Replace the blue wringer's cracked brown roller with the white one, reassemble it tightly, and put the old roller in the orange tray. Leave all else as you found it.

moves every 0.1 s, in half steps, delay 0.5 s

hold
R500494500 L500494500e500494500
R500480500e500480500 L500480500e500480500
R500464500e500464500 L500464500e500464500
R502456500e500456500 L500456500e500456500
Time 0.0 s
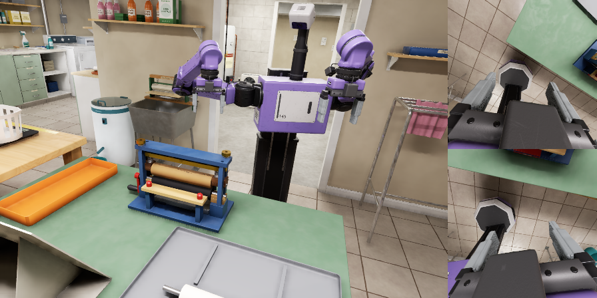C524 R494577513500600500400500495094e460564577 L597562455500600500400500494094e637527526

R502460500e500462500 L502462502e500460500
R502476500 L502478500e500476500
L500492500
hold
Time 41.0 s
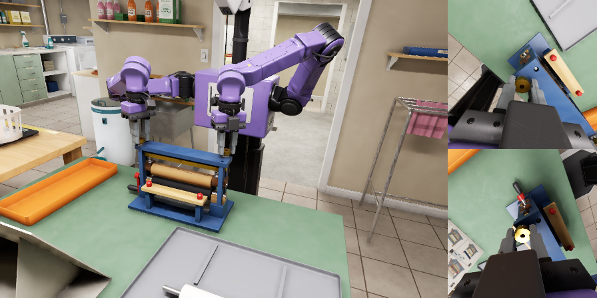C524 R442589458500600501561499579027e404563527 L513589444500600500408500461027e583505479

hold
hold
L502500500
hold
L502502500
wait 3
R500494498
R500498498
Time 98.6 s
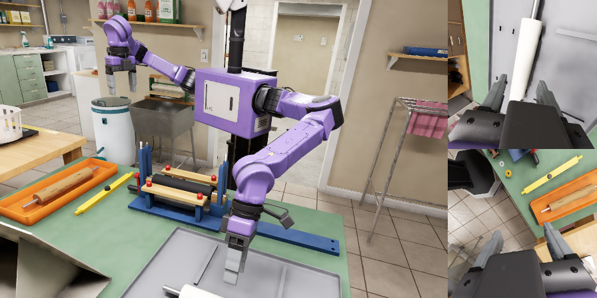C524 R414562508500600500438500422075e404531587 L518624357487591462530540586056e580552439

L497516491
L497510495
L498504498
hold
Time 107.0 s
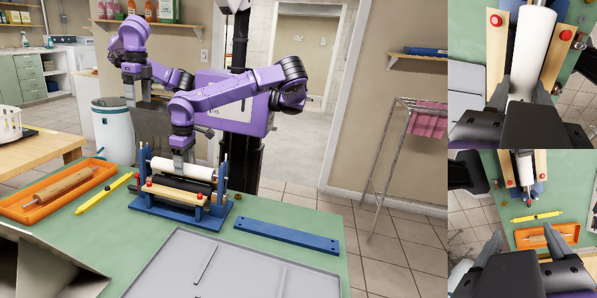C524 R439562472500600500468500405075e403531544 L478611451500600500532500595045e557529462

hold
hold
L500496500
hold
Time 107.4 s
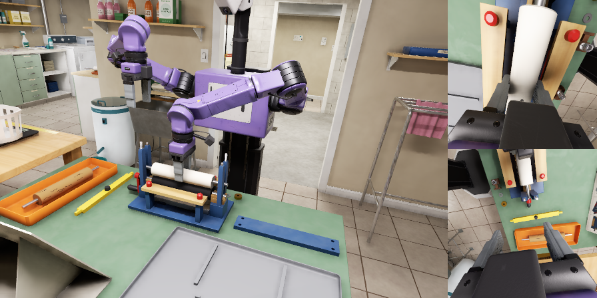C524 R439562472500600500468500405075e403531544 L478616451500600500532500595045e556532461

hold
hold
L500500500500500500512
hold
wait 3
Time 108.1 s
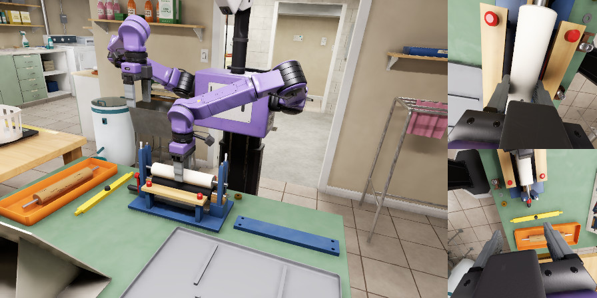C524 R439562472500600500468500405075e403531544 L478616451500600500532500595045e556532461

hold
R513524506500500500469 L502476502
R528550514 L502450502
R545580523 L507422507
R554596529e484538498 L514412514
R560606531e485544492 L528430531
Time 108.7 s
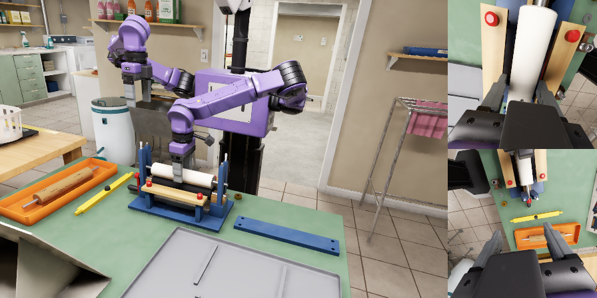C524 R439562472500600500468500405075e403531544 L478616451500600500532500595057e556532461

R562608532e488544488 L543464547500500500488e547468509
R560608529e493540483 L557510561e550478504
R562608530e497538479 L565540567e549488499
R562608530e500538474 L566564569e539496496
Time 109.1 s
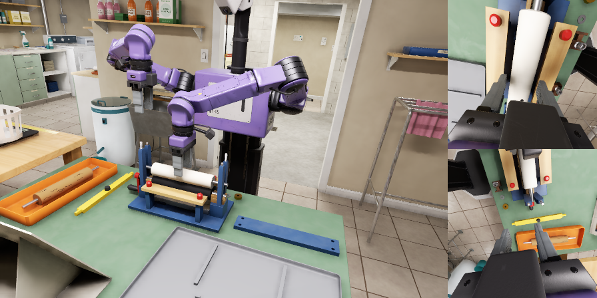C524 R443570474500600500468500405044e401533544 L478609452500600500532500595057e558528463

R560610531e505540468 L562574568e529502494
R560608531e508542463 L559578564e519506493
R556604531e512542461 L554578559e509508493
R549586526e514538464 L543566547e503510494
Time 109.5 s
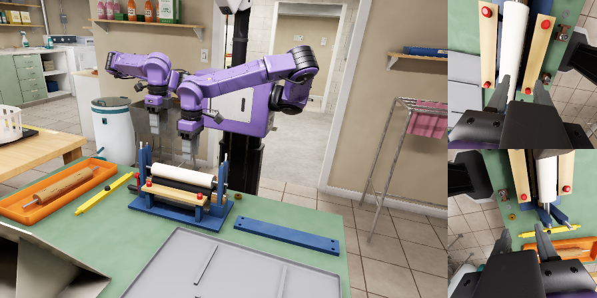C524 R454590480500600500468500405044e399541542 L485601459499600500532501595045e566521465

R538564518e512530472 L531550535
R521536509 L517526519
L507510509
hold
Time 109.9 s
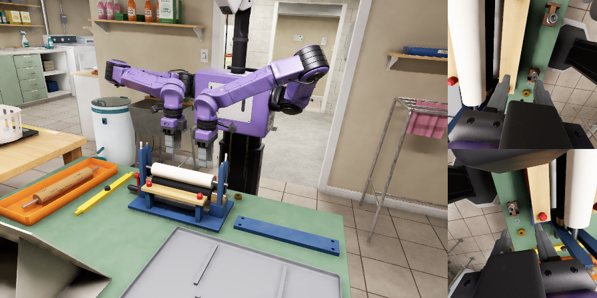C524 R466610485500600500468500405044e400548536 L497614471499600500532501595045e572521464

L500500500
hold
hold
hold
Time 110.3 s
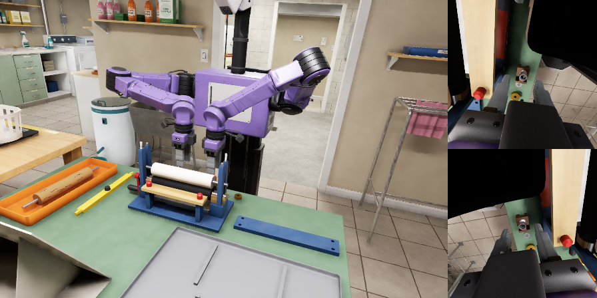C524 R473623489500600500468500405044e402554530 L503624478500600500532500595045e572522463

hold
R498500500
hold
hold
hold
